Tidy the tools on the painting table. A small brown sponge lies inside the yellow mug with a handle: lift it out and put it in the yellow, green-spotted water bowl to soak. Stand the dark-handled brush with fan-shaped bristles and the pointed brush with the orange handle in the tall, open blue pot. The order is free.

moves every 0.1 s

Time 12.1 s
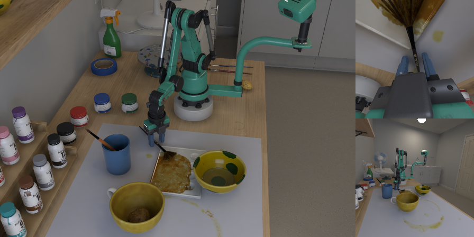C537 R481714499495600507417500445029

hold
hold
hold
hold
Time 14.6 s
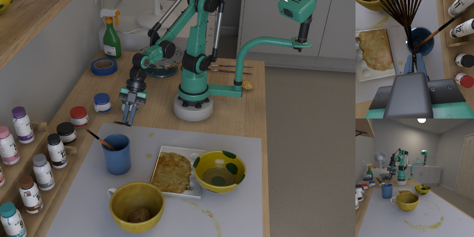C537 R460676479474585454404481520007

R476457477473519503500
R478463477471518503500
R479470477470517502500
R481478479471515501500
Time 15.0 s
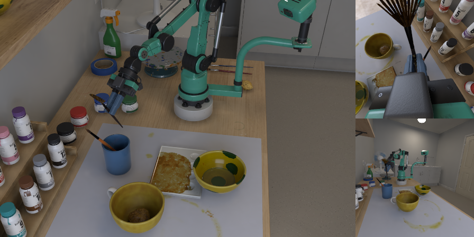C537 R451661470458563435413491548007

R487491485479510500500
R493501492488505500500
R497503497
hold
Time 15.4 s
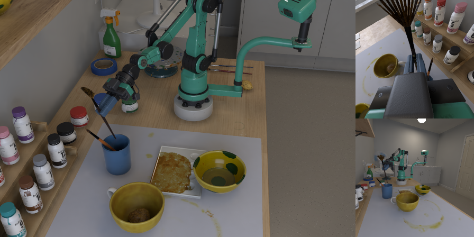C537 R446658464448543426420506560007

R500501500500500500500
hold
hold
R501506500
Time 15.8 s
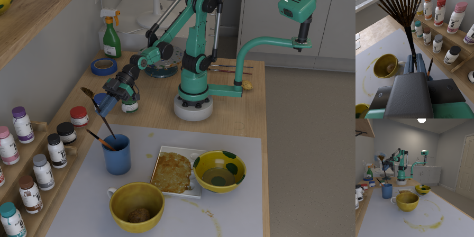C537 R446658464448543426420506560007

R503513501
R505522501
R506530501
R506533500
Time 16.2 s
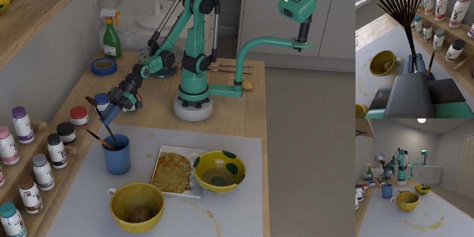C537 R448666464448543426420506560007

R506534500
R506530501
R505526501
R504518501
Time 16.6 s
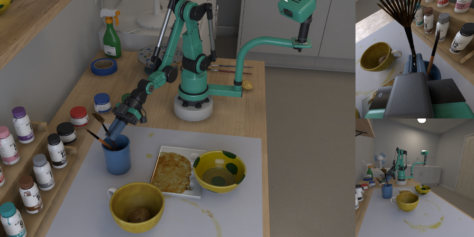C537 R450679465448543426420506560007

R502512501
R501506500
hold
hold
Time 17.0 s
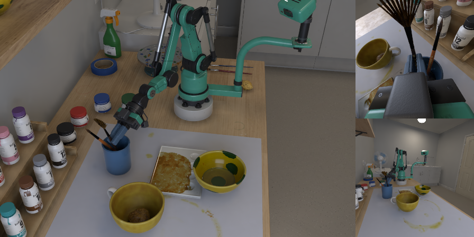C537 R451684465448543426420506560007

R500500500
R500500500500499500518
hold
hold
hold
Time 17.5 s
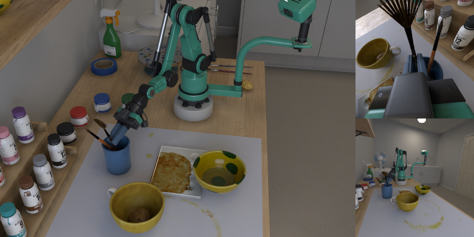C537 R451684465449543426419506559019

hold
hold
hold
hold
R503496503501500500527
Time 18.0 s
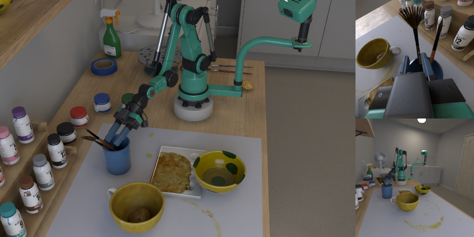C537 R451684465449543426419506559025

R508492504502499499500
R514495491508495496500
R519501475514491493500
R521507463519490490500
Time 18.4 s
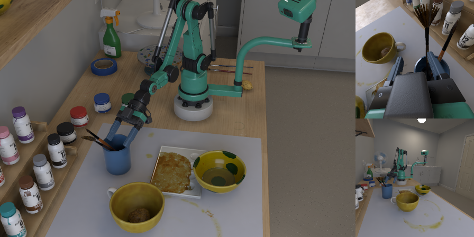C537 R457682460457555428416504554052

R519512456521491489500
R517512455523491489500
R517508460524492489500
R518504464523493490500
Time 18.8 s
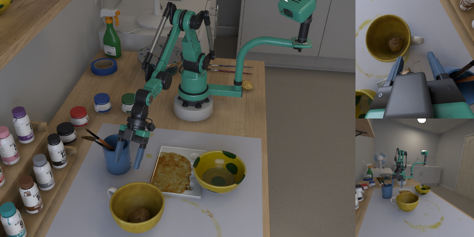C537 R465687442477582448410502543052

R519503467522492492500
R518503470519491494500
R517503473516492495500
R512505481510495497500
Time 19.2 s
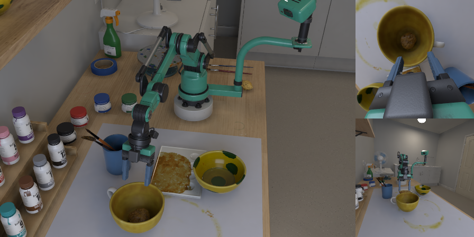C537 R473688429490596473405499532052

R505506488505497498500
R501504494
hold
hold
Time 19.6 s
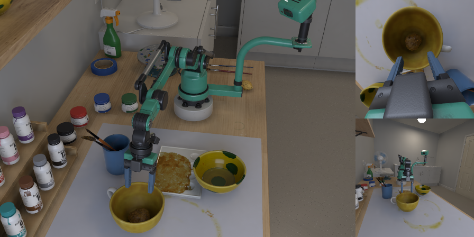C537 R474690426493597477405500530052

R500500500
R500501499
R499507497
R499514495
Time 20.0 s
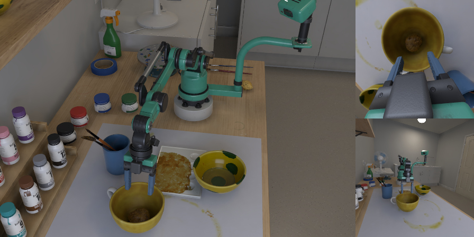C537 R474692425493597477405500530052

R498525491
R497534489
R497535491
R498530494
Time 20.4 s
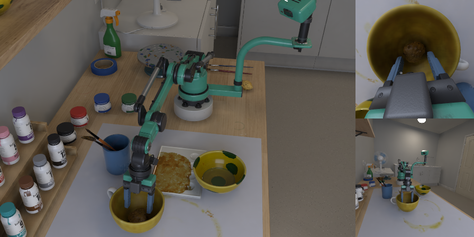C537 R473705421493597477405500530052

R499522496
R500515497
R500507499
hold
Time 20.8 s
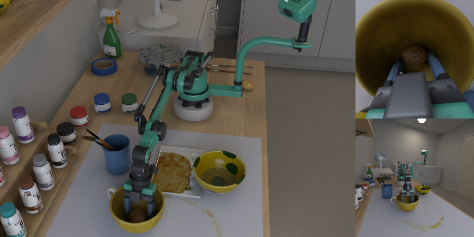C537 R473711420493597477405500530052

hold
hold
R500500500500500500475
hold
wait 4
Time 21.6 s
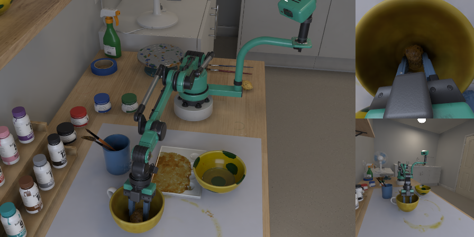C537 R473711420493597477405500530028

hold
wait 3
R500496500
R500487501
R501474503
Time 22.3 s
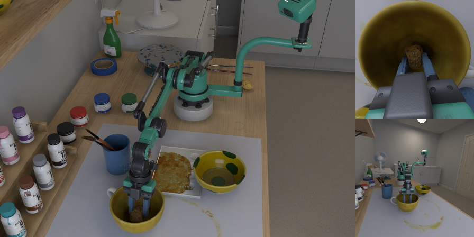C537 R473708420493597477405500530028

R503461505
R512455510502498500500
R525457516505495500500
R537466521507492500500
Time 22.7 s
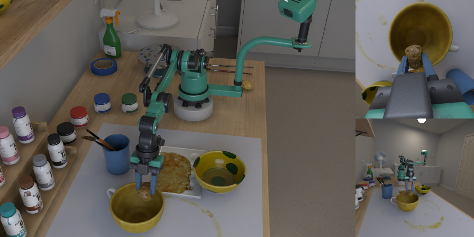C537 R479690425493598480404499527028

R546479525508489500500
R550491528508488500500
R553498530507488499500
R554504530504488499500
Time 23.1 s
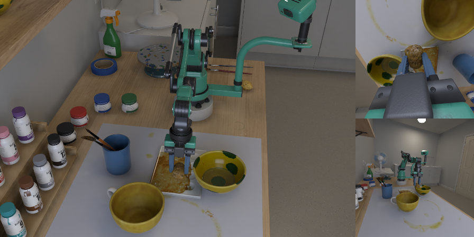C537 R502685438496599490400497507028

R553507528500488498500
R552510528498487498500
R548512527497487498500
R539514523498489498500
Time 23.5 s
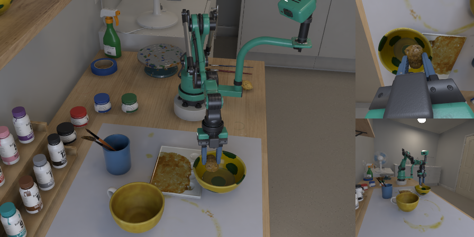C537 R524689450501599487401499488028

R524516514499494499500
R511513507499497499500
R503506502
hold
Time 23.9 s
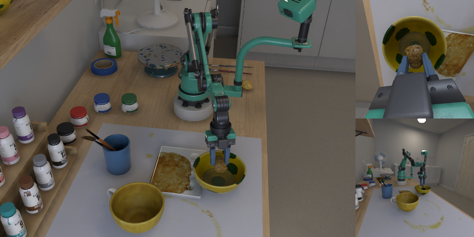C537 R529694453502599486401500484028

hold
hold
R501507500
R501516499
R501526499
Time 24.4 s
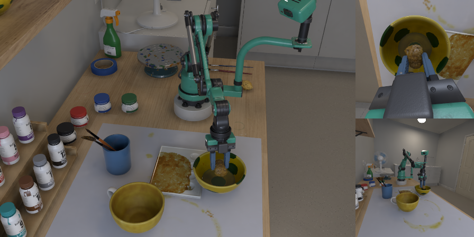C537 R529699453502599486401500484028

R501532499
R502528499
R501520500
R500509500
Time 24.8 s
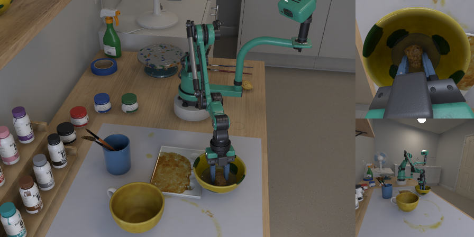C537 R529709453502599486401500484028

R500502500501500500500
hold
hold
R500500500500500500526
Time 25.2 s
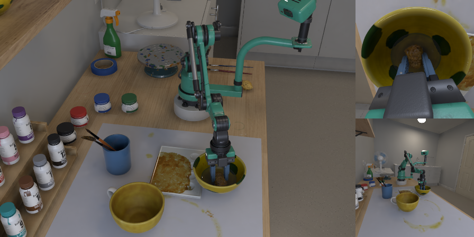C537 R529709453502599487401500484028

hold
hold
hold
hold
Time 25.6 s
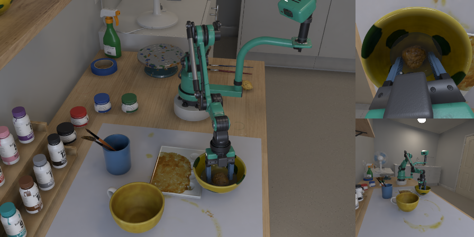C537 R529709453502599487401500484054

hold
R500499500
R500493500
R500485500
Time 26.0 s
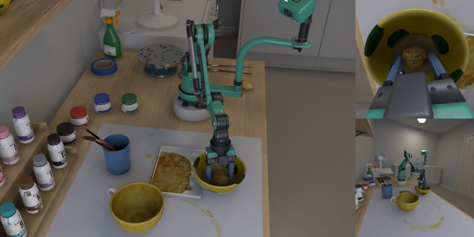C537 R529707453502599487401500484054

R500473501
R499464502
R499457504
R499455505
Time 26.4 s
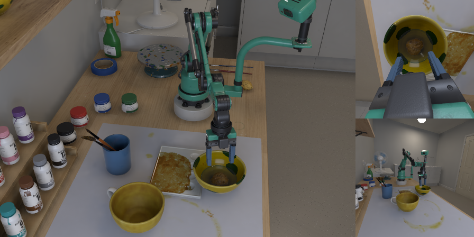C537 R529691454502599487401500484054

R499456507
R499459509
R499469508
R499482505
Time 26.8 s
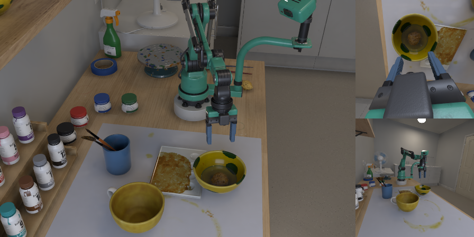C537 R529675457502599487401500484054

R500491502
R500497501
hold
hold
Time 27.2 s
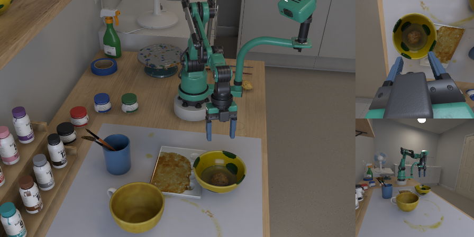C537 R528674458502599487401500484054

hold
hold
hold
hold
